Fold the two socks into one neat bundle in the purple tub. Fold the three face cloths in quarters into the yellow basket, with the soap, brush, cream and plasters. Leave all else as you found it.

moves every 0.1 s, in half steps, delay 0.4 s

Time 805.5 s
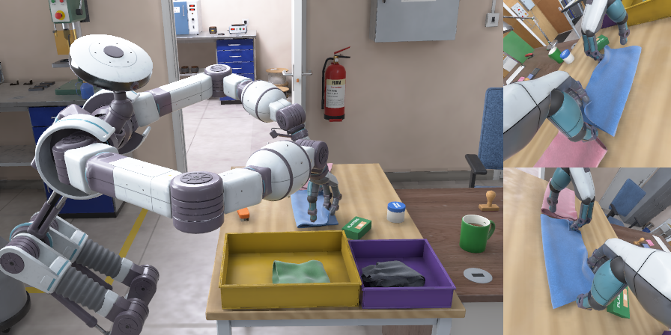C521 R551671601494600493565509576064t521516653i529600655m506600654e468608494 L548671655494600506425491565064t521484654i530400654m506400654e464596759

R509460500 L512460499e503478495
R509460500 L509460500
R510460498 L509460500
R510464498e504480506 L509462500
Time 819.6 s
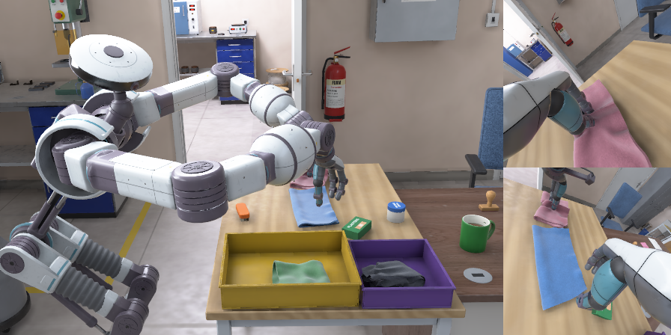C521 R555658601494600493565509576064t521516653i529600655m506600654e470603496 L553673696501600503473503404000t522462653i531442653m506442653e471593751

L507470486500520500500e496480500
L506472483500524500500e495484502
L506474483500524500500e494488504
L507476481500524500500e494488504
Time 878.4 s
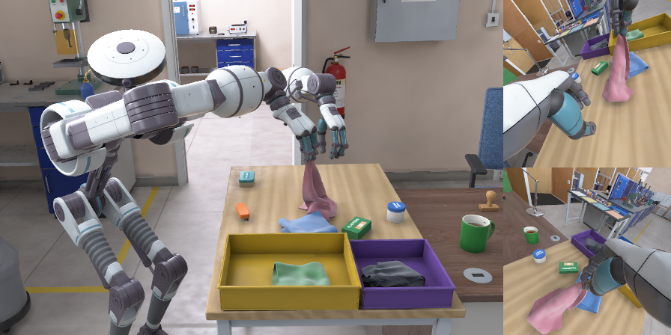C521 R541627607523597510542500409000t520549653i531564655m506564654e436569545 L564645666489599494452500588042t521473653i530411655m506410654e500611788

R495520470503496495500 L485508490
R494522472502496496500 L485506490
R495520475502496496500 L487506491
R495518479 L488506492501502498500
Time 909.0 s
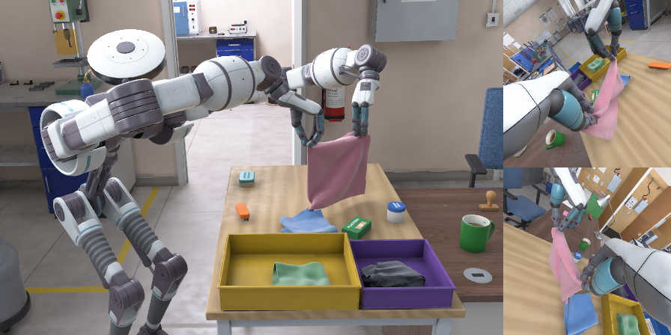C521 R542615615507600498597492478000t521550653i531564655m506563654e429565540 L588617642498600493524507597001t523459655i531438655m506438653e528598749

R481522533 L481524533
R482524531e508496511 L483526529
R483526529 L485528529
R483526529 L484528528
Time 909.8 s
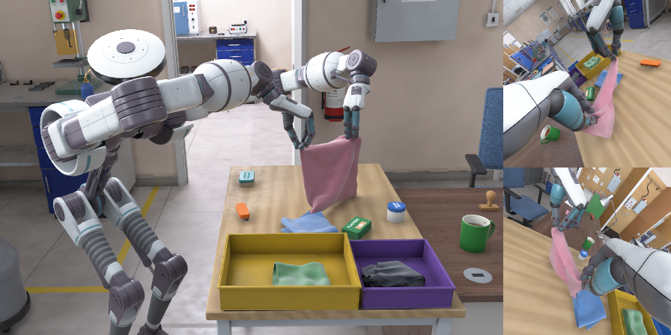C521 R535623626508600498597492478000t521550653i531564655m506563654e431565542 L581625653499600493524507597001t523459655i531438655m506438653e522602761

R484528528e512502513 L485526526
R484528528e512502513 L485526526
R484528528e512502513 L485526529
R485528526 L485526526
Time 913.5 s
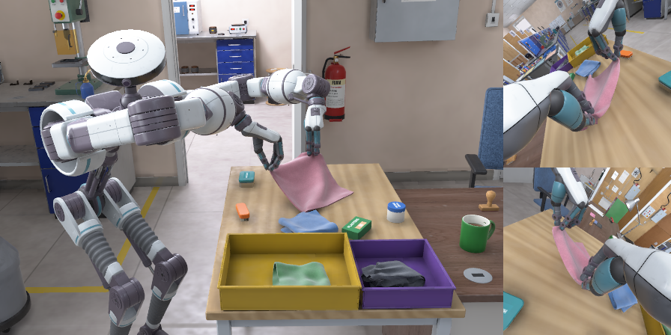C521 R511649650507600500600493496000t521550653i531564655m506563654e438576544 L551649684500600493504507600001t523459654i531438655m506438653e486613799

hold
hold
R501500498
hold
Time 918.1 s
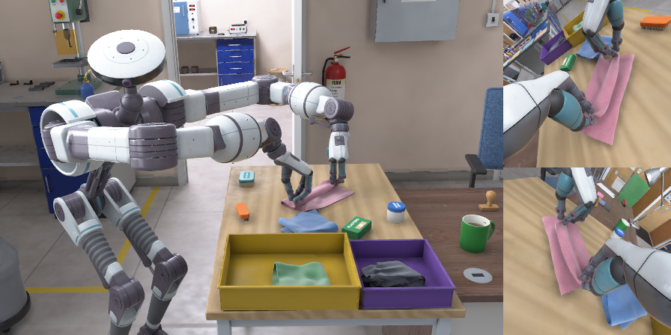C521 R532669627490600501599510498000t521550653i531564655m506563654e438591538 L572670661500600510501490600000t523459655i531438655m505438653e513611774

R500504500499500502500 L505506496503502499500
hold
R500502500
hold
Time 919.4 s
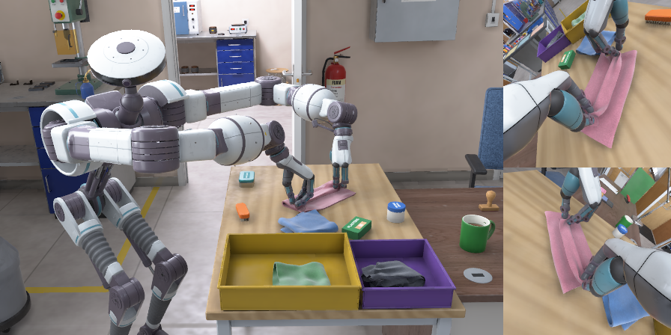C521 R533671626487599500599513499017t521540653i529577655m506577654e439592539 L574672658500599514502486599019t522462653i530423655m506423653e516611770

R509490491 L507490490i500501500
R507490490 L506492492498500499500t500499500
R506490492 L508490493
R509490491501500498500 L508490493497500501500
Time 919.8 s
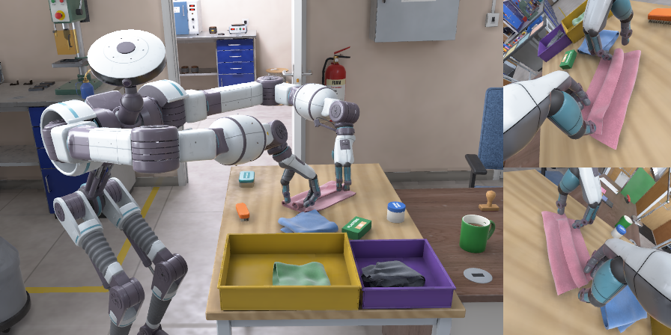C521 R535670624487599500599513499041t521527653i530589655m506588655e438592539 L576670656500599514501486599041t521473653i530411654m506412654e518609768

R509490491e496490498 L508488493
R507490490499500497500 L508490493
R506488492499500497500 L506490492498500499500
R506488492 L506488492
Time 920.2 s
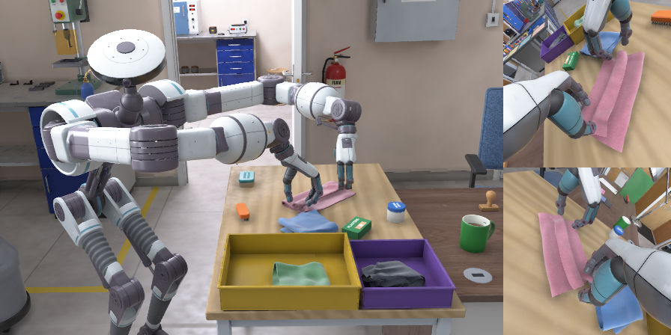C521 R536668622487599500599513499041t521527653i530588654m506588655e438592538 L577668655500599513501487599040t521472653i530412654m506412654e519609767

R506490492 L505488494498500499500
R505492494501500498500 L505490494
R505492496 L505494496
R502494496 L504496497
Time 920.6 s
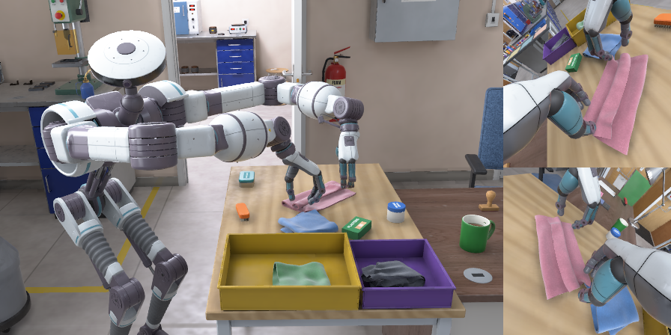C521 R538666620489599500599511499041t521527653i530588654m506588655e437590538 L579666653500599512501488599040t521472653i530412654m506412654e520609766

hold
L500498500
hold
hold
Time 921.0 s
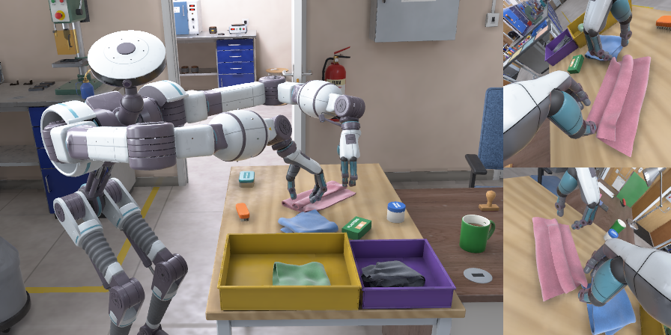C521 R539664619489599500599511499041t521527653i530588654m506588655e437590537 L579664652500599511501489599040t521472653i530412654m506412654e520609765

R497494496501504498500 L499494502497496501500
R496488491499508497500 L499486502495492502500
R493478483500514496500 L497476501495488502500
R493474478503516495500 L496470500495486502500
R491468473504520493500 L493462501495482502500
R489466470504522493500e477474484 L493458501493480501500e486488522
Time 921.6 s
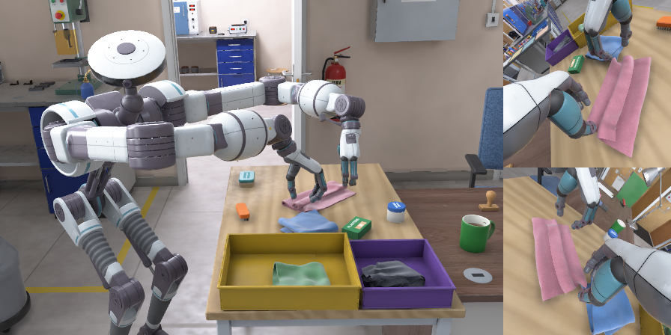C521 R538664619490600501599510497041t521527653i530588654m506588655e436589537 L579664653500599510500490599040t521472653i530412654m506412654e520609766

R488462471502524492500 L495456502492478503500
R488462471502524492500 L494458504492478503500
R489468472503522495500 L495464502492480503500
R490472475502518496500 L497468501493482501500
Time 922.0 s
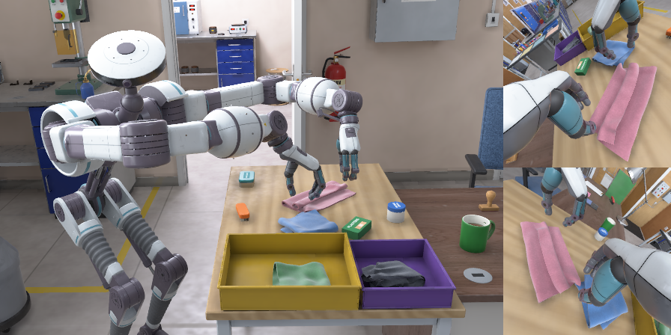C521 R537658614495600503599506485041t521527653i530588654m506588655e431585533 L578657652498600506489494599040t521472653i530412654m506412654e517608769

R494478481502514496500 L496474500495486502500
R496484487500512496500 L497480501497490501500
R496492494 L499490502
hold
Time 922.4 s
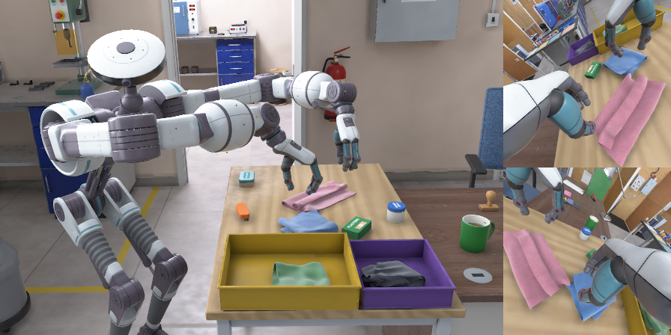C521 R535650608501600506595501468041t521527653i530588654m506588655e427582531 L577648653495600499473499596040t521472653i530412654m506412654e515607773

hold
hold
R501500512t500497500i500503500m500503500 L494502504498500499500t500504500i500497501m500496501
R502500526497502496500t500494500i500506500m500507500e514488516 L486502506495498497500t500507500i500493501m500493501
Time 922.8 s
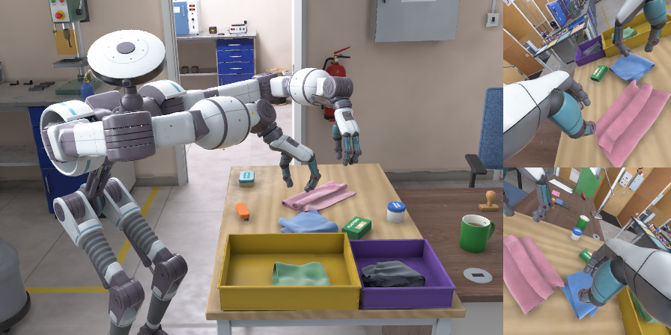C521 R534648606503600506593499463041t521527653i530588654m506588655e426580530 L577645653495600498468500595040t521472653i530412654m506412654e514607774

R503502542496502494500t500491500i500509500m500510500 L481506511493498496500t500509500i500491500m500491500
R504504554493502492500 L478508513491498495500t500507500
R504510558493504492500 L475514514489496495500
R505512561492504489500 L474516511489496495500
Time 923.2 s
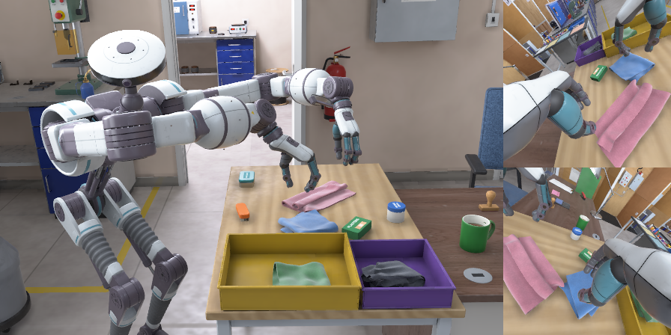C521 R534648607503600506593499463043t521526653i530590655m506590655e427580531 L576646653496600497468501595044t521474653i530410655m506410655e512607775

R506516559492504489500e540494545 L477520511488496494500
R506518555492504489500e539492547 L478522509488498494500
R507522548492504489500 L481526511488498494500
R506524541492504489500 L485526508488496494500
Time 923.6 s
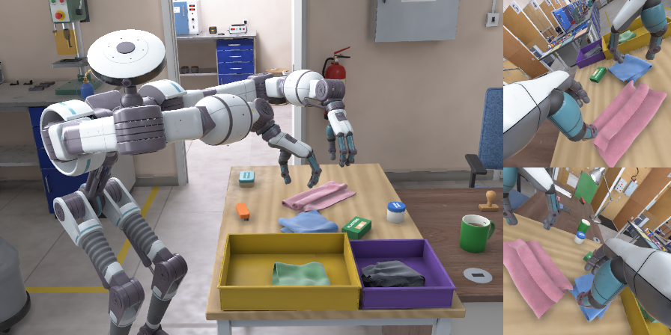C521 R535649618509600502592492461059t521518653i530598654m506599655e434579538 L571648655499600491466508594059t521482653i530402655m506402654e506609782

R505528534492504489500 L486530506488496494500
R504528527492506489500 L487532504488496494500
R505530521492506489500e528530525 L491532504489496495500
R504530518491504491500e526554515 L494532504489496495500e490504511
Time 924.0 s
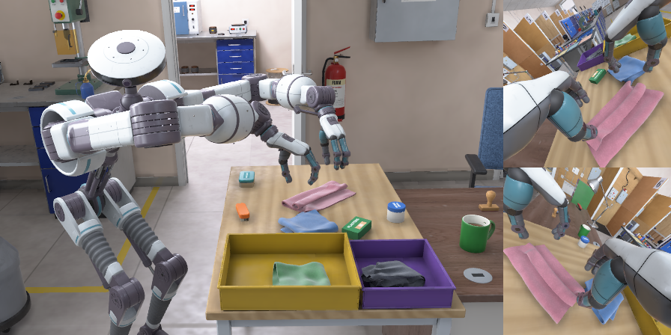C521 R537653628517599496590483459059t521518653i530598654m506599655e442579547 L567652657504598483465518592060t521482653i530402655m506402654e500611789

R506532510493502492500e521572504 L497536501491498495500e486502513
R505534503495502493500e514576498 L500536500492498494500e489502508
R506538496e507580490 L502536496e501502503
R505536494e502578487 L504534493498500499500e507502495
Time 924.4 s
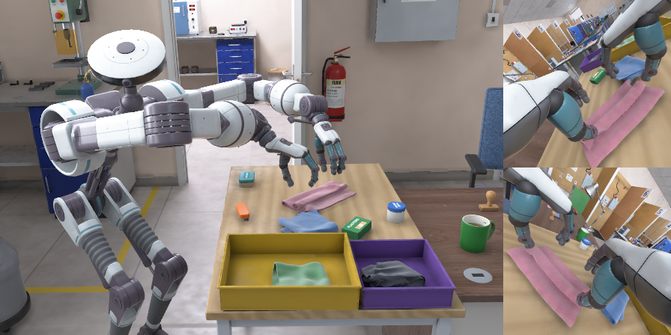C521 R538659634524596489586473457059t521518653i530598654m506599655e447585552 L565659657509596474463527589060t521482653i530402655m506402654e495612793

R504532493e500566491 L505532494
R504524493e497548492 L506524496
Re499526497 L503512499
R500504500
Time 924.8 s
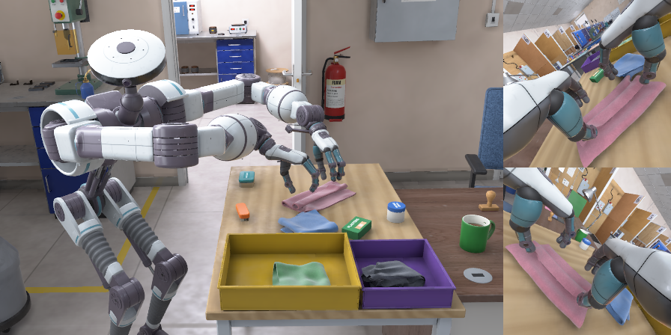C521 R540666634527595486585470457059t521518653i530598654m506599655e449601551 L565666657512595471463531587060t521482653i530402655m506402654e494612793

hold
hold
R502502496 L502502496
R505504494 L505504494
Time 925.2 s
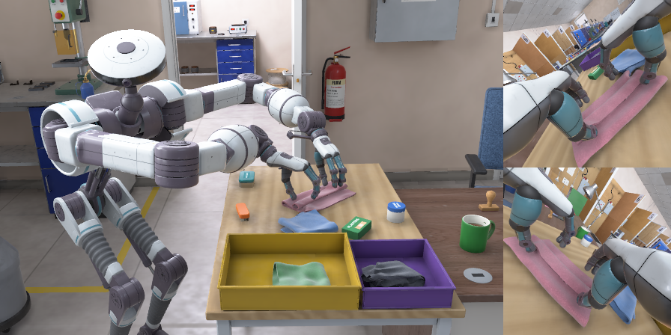C521 R540669633527595486585470457059t521518653i530598654m506599655e449607550 L566670656512595471463531587060t521482653i530402655m506402654e495612792

R510506489 L509504491
R511508488 L513504488
R513506484 L514504485
R514504482 L516504481
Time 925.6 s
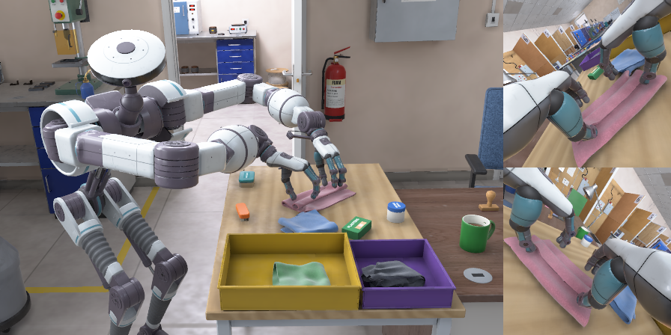C521 R540669633527595486585469457059t521518653i530598654m506599655e449608550 L566670656512595471463531587060t521482653i530402655m506402654e496612792

R516502481 L516502481
R516502481e497496496 L516500481
R516500481 L518500482
R516500481 L518500482
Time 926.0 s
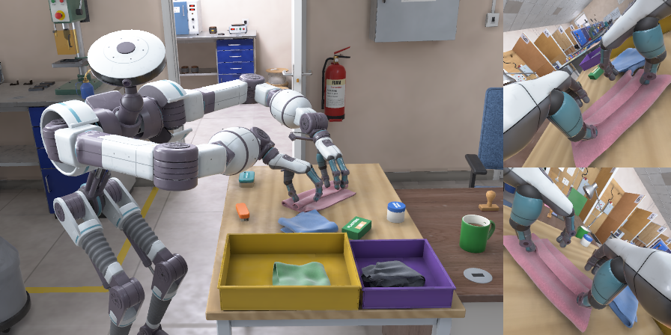C521 R543671630527595486585469457059t521518653i530598654m506599655e448609548 L569671653512595471463531587060t521482653i530402655m506402654e499612789

R515500483 L516500481
R517500484 L516500481
R518500482 L518500482
R516500481e498496499 L518500482
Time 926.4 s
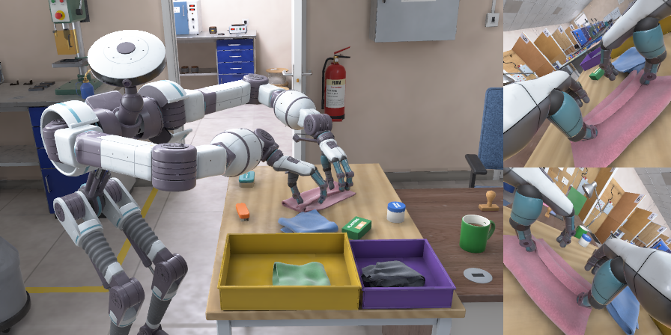C521 R546671626527595486585470457059t521518653i530598654m506599655e447608547 L573671649512595471463531587060t521482653i530402655m506402654e503612785

R516500481e498494499 L518500482
R517498480 L518498482
R517500480 L517498480
R516498481 L519498480
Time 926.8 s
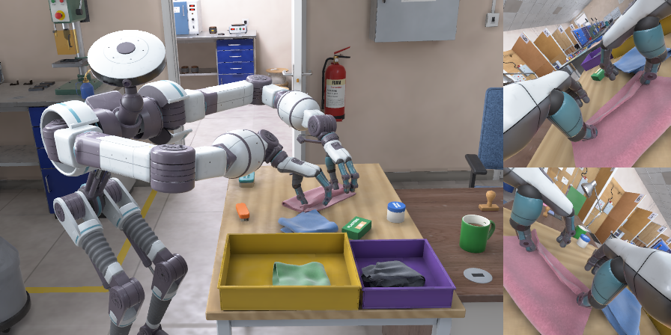C521 R550671622527595486585470457060t521518653i530598654m506599655e447609546 L576671645512595471463531587060t521482653i530402655m506402654e507612782

R515498483 L518498482
R514498485 L514498485
R513494488 L511494488
R510490489e500488500 L510488489
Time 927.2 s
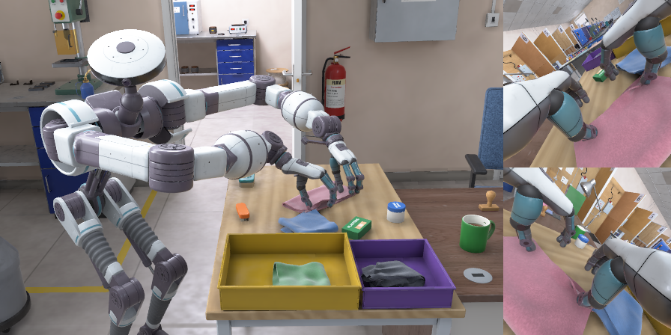C521 R553671618527595486585470457060t521518653i530598654m506599655e446608545 L580671641512595471463531587060t521482653i530402655m506402654e510612778

R509482491 L509482491
R507476490 L509478491
R506474492 L506476492
R505476494 L504476493
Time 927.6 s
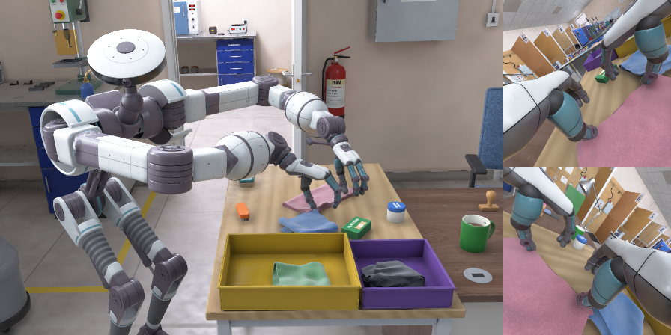C521 R556670616527595486585470457060t521518653i530598654m506599655e445608545 L582670639512595471463531587060t521482653i530402655m506402654e513612775

R504482497 L504482497
R503486499 L503486499
hold
R500496500 L500496500
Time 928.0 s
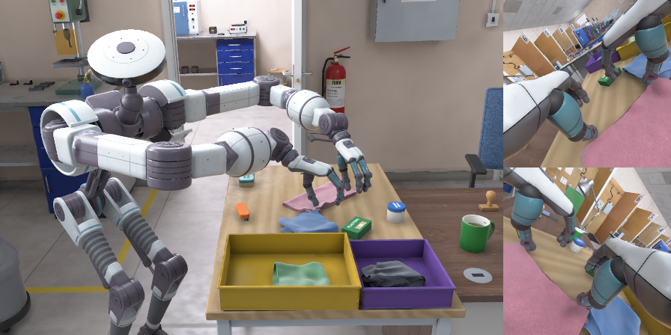C521 R557665614527595486585469457060t521518653i530598654m506599655e445605544 L584665637512595471463531587060t521482653i530402655m506402654e514611774

hold
R500500500
R499500497t500504500i500498500m500498500 Lm500499500
R494496490502502501500t500507500i500495500m500494500 L498496504502496501500t500504500i500496500m500496500
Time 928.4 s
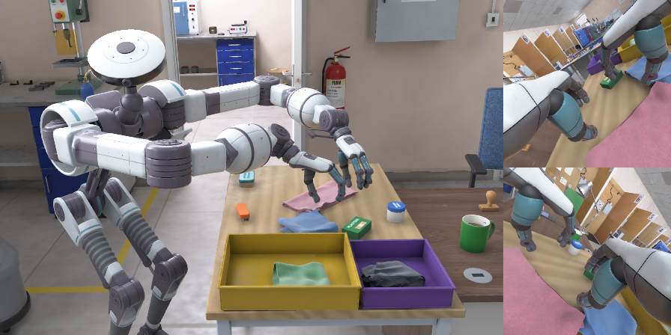C521 R558663614527595486585469457060t521518653i530598654m506599655e445604544 L584663637512595471463531587060t521482653i530402655m506402654e514611774

R487488482504506502500t500506500e486488484 L496490507504490502500t500507500i500493500m500493500
R480482469508508502500i500495500m500495500e479486476 L492482512504484505500t500509500i500491500m500491500
R473476460512510504500t500505499m500498499 L488476514504482506500i500493500
R468472452513512505500t500500499i500499500m500498500 L486474518505478507500
R466470451515514505500t500502500i500498500m500498500 L484474519505476507500
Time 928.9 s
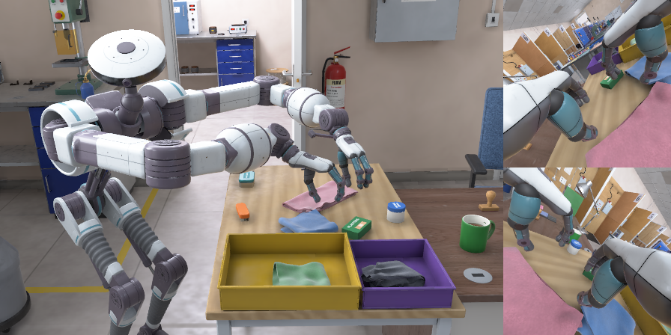C521 R556662612527596487584470455050t521524653i530594655m506594655e444604543 L584662637512595473460530587066t521485653i530399655m506398654e513611774

R467474450517516506500t500498500i501500500m500499500e464492464 L484476519507474508500
R469478455517514506500 L485480517507472508500
R472480459513512505500t500499500i500501500m500501500 L485486512507472508500
R474484462511512505500 L484492510505470507500
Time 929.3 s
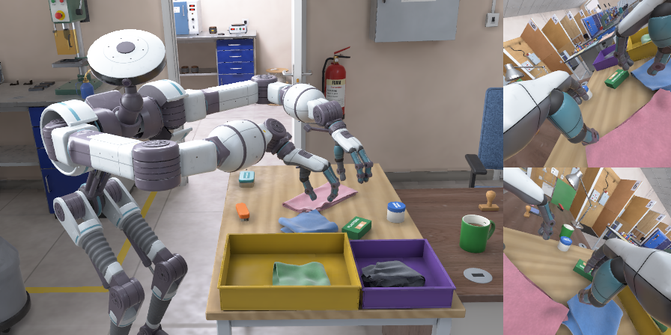C521 R550657603523597494581477446045t521526653i530591654m506591655e437603535 L581657641511597477446525580079t521491653i530392655m506392654e511610777

R474488467509512505500 L482496509504468506500
R475490469507510504500e473496477 L481496511502466505500
R476492472505508503500e476492481 L481496511501466507500
R478490473506508501500 L482496509501466507500
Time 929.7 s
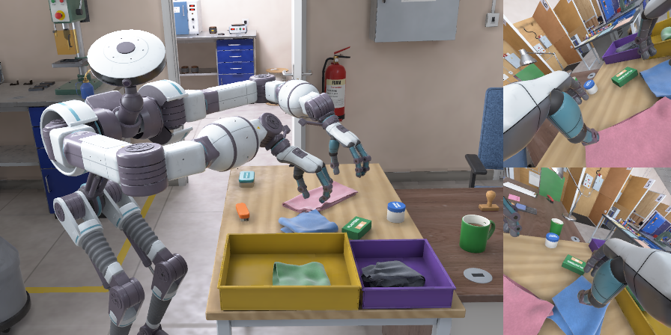C521 R544653595520598502576486437046t521525653i530591654m506591654e430602529 L578654644509598483429518568079t521492653i530392655m506392654e510610778

R479490476506508501500 L480498508504466506500
R479492476507508504500 L480498508504466506500
R480494477507508504500 L479498505504468506500
R482496478506508501500e488502492 L481500506503466508500e516490481
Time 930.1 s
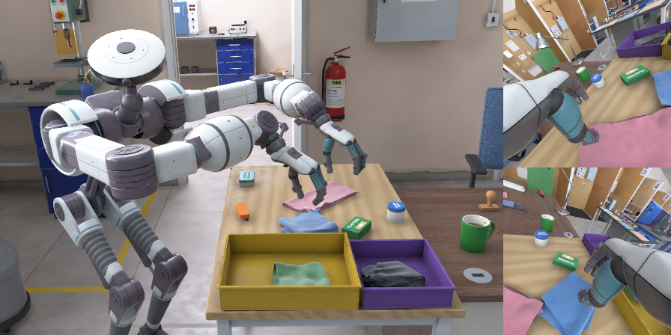C521 R539651589519598505572490431046t521525653i530591654m506591654e425602525 L574653647508599485414515549079t521492653i530392655m506392654e510609778

R482494478506508501500e480498486 L479500505503466508500e516488477
R481494479506508501500e483496489 L480498503504466506500
R483494480506508501500 L480500503504468506500
R484496483505508503500 L479500501503466508500
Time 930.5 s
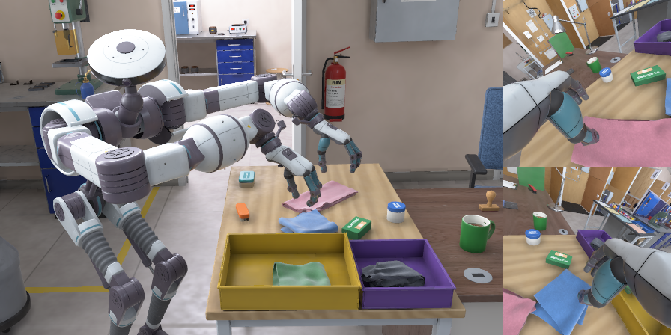C521 R535649585518598509568494427046t521525653i530591654m506591654e420603521 L570653648507599489404510527079t521492653i530392655m506392654e513608775

R486498484505508503500 L481502502502466505500
R488498485505506503500 L482502500503466504500
R487498482505506503500 L481504497503466504500
R487496482504506502500 L481508497503466504500
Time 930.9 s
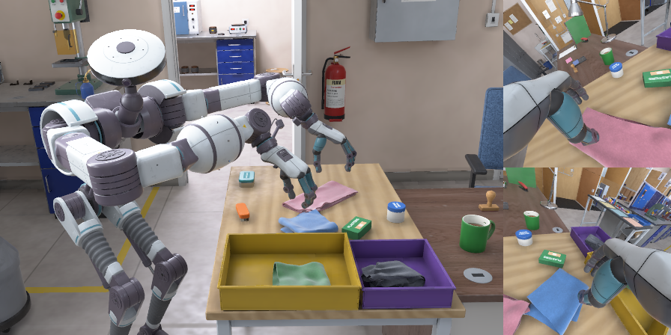C521 R531648580518598513563499422046t521525653i530591654m506591654e416603519 L565653649504599491400504500079t521492653i530392655m506392654e517606770

R488496485502506501500 L482512495503466504500
R488498487504504502500 L481514497504466502500
R490498488504504502500 L482516495504466502500
R489498486504506502500 L480518494501466503500e524496458
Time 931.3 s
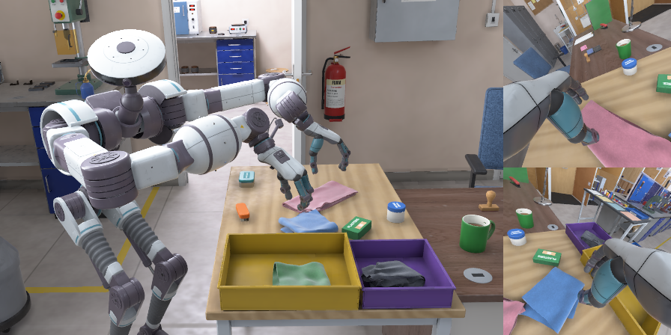C521 R529648577517597515560502420046t521525653i530591654m506591654e414603517 L562653649505600492402503479079t521492653i530392655m506392654e521606763

R490498488e489494495 L483520494501466503500e525494455
R490498488504504502500e489494495 L483520494504466502500e525496455
R491498491504504502500 L485520495504468502500e522498457
R493502492502504501500 L487520495503472504500
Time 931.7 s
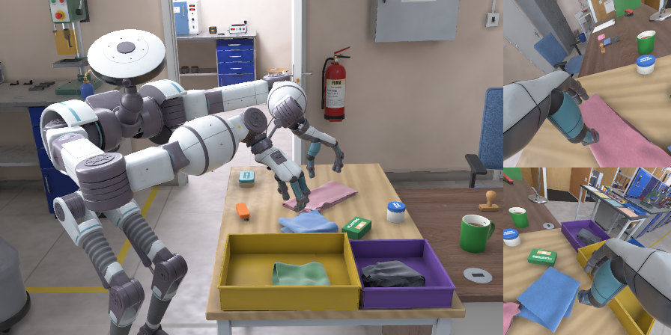C521 R526647574517597517556504418046t521525653i530591654m506591654e411604515 L558657649506600493412502453079t521492653i530392655m506392654e526605755

R496502495502504501500 L489516495501480503500
R497500496 L491510495501486503500
L495506497502492501500
L498502499
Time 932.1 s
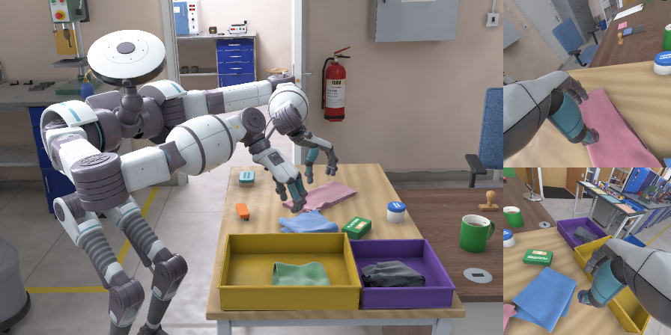C521 R525647573517597518555506416046t521525653i530591654m506591654e410603514 L556660648506600495423502437079t521492653i530392655m506392654e530605747

hold
L500500500500500500500
L500500500
hold
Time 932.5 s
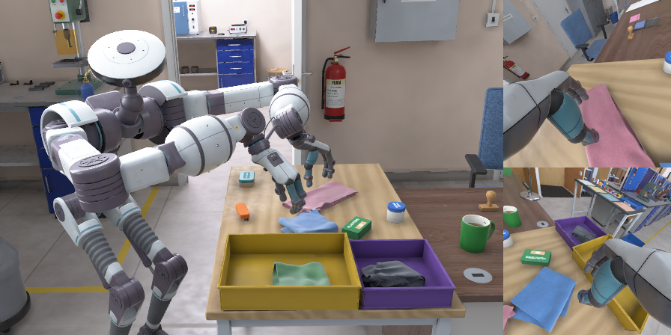C521 R524647572516597518554507416046t521525653i530591654m506591654e409603514 L555662647506600496427502432079t521492653i530392655m506392654e531605744

L501504498
L503510499
L504518497499500502500
L504522497
L504526497
L504526497
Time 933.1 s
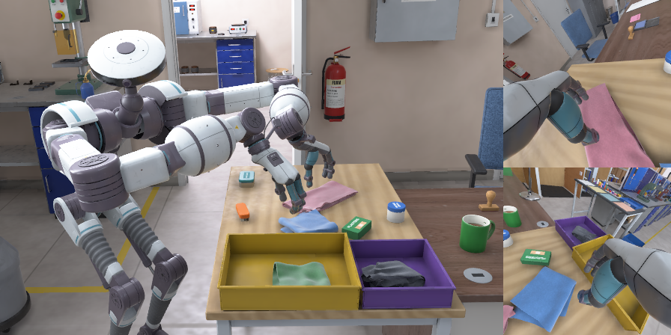C521 R524647572516597518554507416046t521525653i530591654m506591654e409603514 L555662647506600496427502432079t521492653i530392655m506392654e531606744

L504526497502498501500
L505524496
L504520497
L503514499
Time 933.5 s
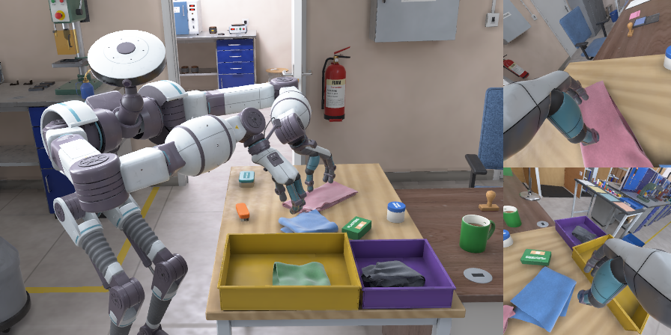C521 R524647572516597518554507416046t521525653i530591654m506591654e409603514 L556667647505600496427501431079t521492653i530392655m506392654e531607743

L500506500
L500502500
hold
L500500500499500502500
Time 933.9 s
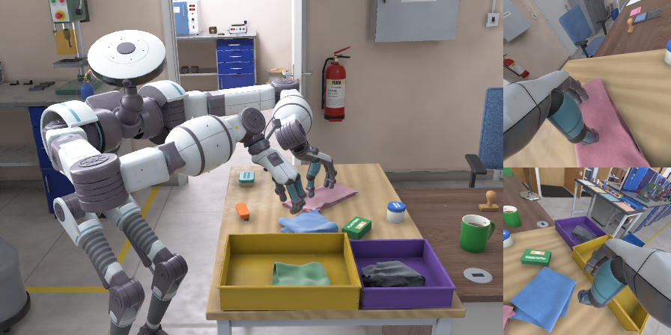C521 R524647572516597518554507416046t521525653i530591654m506591654e409603514 L556672646504600497428501431079t521492653i530392655m506392654e532609742

hold
hold
hold
L500504500
L500506500
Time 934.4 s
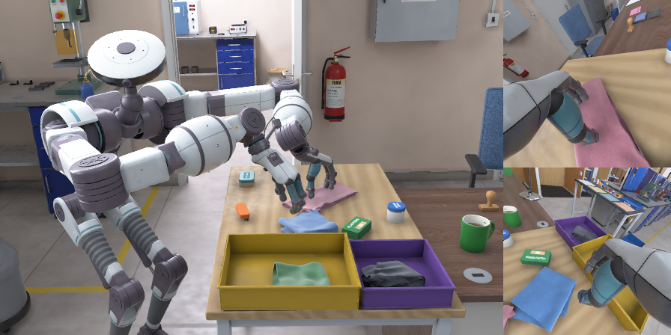C521 R524647572516597518554507416046t521525653i530591654m506591654e409603514 L556672646504600497428500431079t521492653i530392655m506392654e532609742

L500508500
L500508500
L500510500
L500510500
L500510500
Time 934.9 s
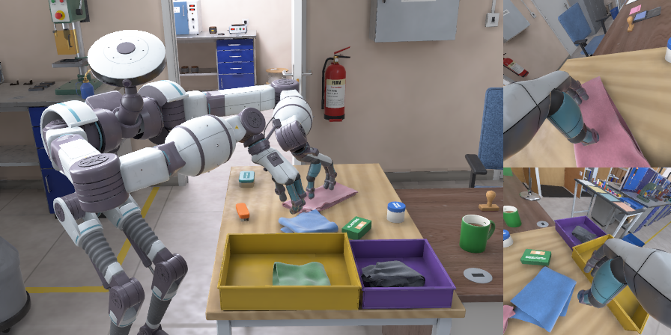C521 R524647572516597518554507416046t521525653i530591654m506591654e409603514 L556673646504600497428500431079t521492653i530392655m506392654e532609742

L500508500
L500508500
L500508500t500501500
L500508500
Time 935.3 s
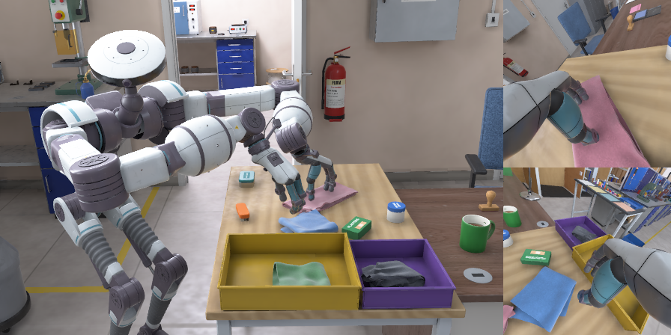C521 R524647572516597518554507416046t521525653i530591654m506591654e409603514 L556674646504600497428500431079t521492653i530392655m506392654e532610742

hold
Lt501501500
hold
Lt500499500i500502500m500501501
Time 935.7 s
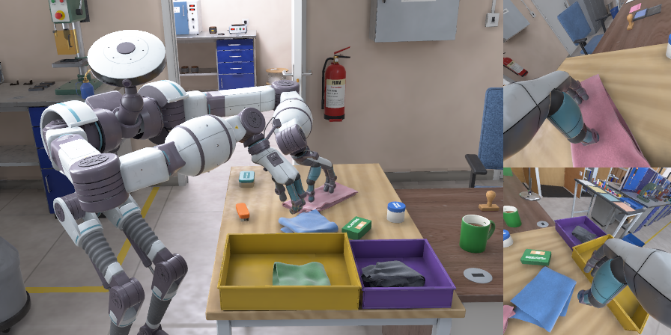C521 R524647572516597518554507416046t521525653i530591654m506591654e409603514 L556676646504600497428500431080t521492653i530392655m506392654e532611742

L499506497t500496500i500505500m500505501
L497506496
L496508495t500496500i500505500m500505500
L496508495t500496500i500505500m500505500
L496508495t500496500i500505500m500505500
L496508495t500496500i500505500m500505500
L496508495t500496500i500505500m500505500
